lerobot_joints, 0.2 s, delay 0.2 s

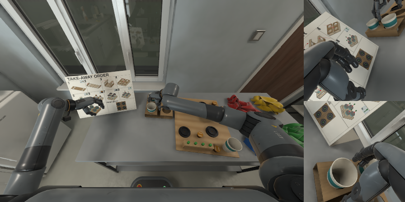R joints 49 45 -67 104 42 -51 34, 584 -19 103, 1 0 -100, 77 64 1, 88, tips 17 -6 124, 28 99 125, 6 99 124, -13 41 66. L joints -5 37 14 114 72 -72 -32, 508 343 133, 13 -21 -97, -77 60 -23, 44, tips 17 -17 124, 26 -77 124, 6 -77 124, -15 -77 121. Torso joints 742. Base. Head 0 49. Camera 129 2 654, 66 0 -75, 0 -100 0
{"right_j1.pos": 49.3, "right_j2.pos": 45.0, "right_j3.pos": -66.5, "right_j4.pos": 104.1, "right_j5.pos": 42.3, "right_j6.pos": -51.1, "right_j7.pos": 34.2, "right_grip.pos": 92, "right_thumb_x.pos": 16.7, "right_thumb_y.pos": -5.6, "right_thumb_z.pos": 123.5, "right_index_x.pos": 28.3, "right_index_y.pos": 98.6, "right_index_z.pos": 124.9, "right_middle_x.pos": 5.6, "right_middle_y.pos": 99.0, "right_middle_z.pos": 124.4, "right_ring_x.pos": -13.2, "right_ring_y.pos": 40.7, "right_ring_z.pos": 66.1, "left_j1.pos": -5.1, "left_j2.pos": 37.2, "left_j3.pos": 13.7, "left_j4.pos": 114.0, "left_j5.pos": 72.3, "left_j6.pos": -71.9, "left_j7.pos": -32.3, "left_grip.pos": 46, "left_thumb_x.pos": 16.7, "left_thumb_y.pos": -17.0, "left_thumb_z.pos": 123.6, "left_index_x.pos": 26.3, "left_index_y.pos": -77.2, "left_index_z.pos": 124.3, "left_middle_x.pos": 5.6, "left_middle_y.pos": -77.1, "left_middle_z.pos": 124.4, "left_ring_x.pos": -15.3, "left_ring_y.pos": -77.2, "left_ring_z.pos": 121.4, "t1.pos": 742.3, "forward.pos": 0.0, "left.pos": 0.0, "turn_left.pos": 0.0, "pan.pos": 0.0, "tilt.pos": 48.7}

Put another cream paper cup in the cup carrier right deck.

{"right_j1.pos": 42.9, "right_j2.pos": 61.0, "right_j3.pos": -62.6, "right_j4.pos": 114.1, "right_j5.pos": 43.5, "right_j6.pos": -48.7, "right_j7.pos": 37.8, "right_grip.pos": 91, "right_thumb_x.pos": 16.8, "right_thumb_y.pos": -5.6, "right_thumb_z.pos": 123.6, "right_index_x.pos": 28.3, "right_index_y.pos": 98.0, "right_index_z.pos": 124.9, "right_middle_x.pos": 5.6, "right_middle_y.pos": 99.2, "right_middle_z.pos": 124.4, "right_ring_x.pos": -13.3, "right_ring_y.pos": 40.8, "right_ring_z.pos": 65.7, "left_j1.pos": -5.0, "left_j2.pos": 37.3, "left_j3.pos": 13.8, "left_j4.pos": 114.1, "left_j5.pos": 72.5, "left_j6.pos": -72.1, "left_j7.pos": -32.2, "left_grip.pos": 46, "left_thumb_x.pos": 16.7, "left_thumb_y.pos": -17.2, "left_thumb_z.pos": 123.6, "left_index_x.pos": 26.6, "left_index_y.pos": -76.6, "left_index_z.pos": 124.3, "left_middle_x.pos": 5.6, "left_middle_y.pos": -76.6, "left_middle_z.pos": 124.4, "left_ring_x.pos": -15.5, "left_ring_y.pos": -76.8, "left_ring_z.pos": 121.3, "t1.pos": 740.6, "forward.pos": 0.0, "left.pos": 0.0, "turn_left.pos": 0.0, "pan.pos": 0.0, "tilt.pos": 48.7}
